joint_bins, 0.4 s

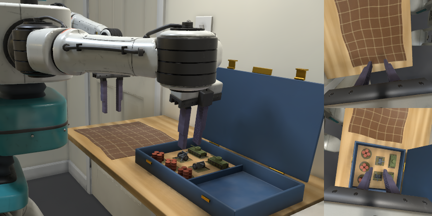R joints 91 63 -89 117 -84 80 -42, 417 -229 78, 6 21 -98, 99 7 8, 39. L joints 115 52 -117 125 -81 76 -18, 366 208 72, 0 0 -100, -100 -6 0, 44. Torso joints 275. Base. Camera -64 -913 364, 48 84 -23, 87 -49 3

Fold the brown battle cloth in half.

139 68 117 131 120 138 195 83 129 128 127 128 128 128 128 87 128 128 128 128
